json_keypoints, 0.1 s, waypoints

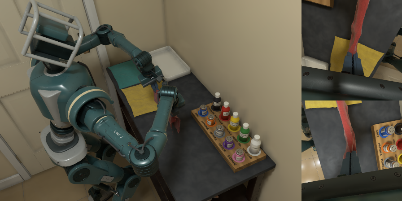R 374 -311 967, 26 26 -93, 95 -23 20, 2. L 417 -127 967, 21 -3 -98, -95 22 -21, 2. Base. Camera -149 -1012 1897, 37 62 -69, 80 -59 -11
{"right": {"points": [342.6, -341.9, 1079.1, 363.3, -308.4, 965.3, 384.0, -313.5, 969.6]}, "left": {"points": [392.2, -123.5, 1084.4, 406.6, -124.1, 964.8, 427.4, -129.0, 969.3]}, "base": [0.0, 0.0, 0.000]}

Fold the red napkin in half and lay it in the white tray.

{"right": {"points": [343.4, -342.4, 1078.7, 364.1, -309.8, 964.6, 383.1, -314.5, 968.5]}, "left": {"points": [393.4, -123.0, 1083.6, 407.9, -123.4, 964.1, 427.1, -127.9, 968.1]}, "base": [0.1, 0.1, 0.000]}
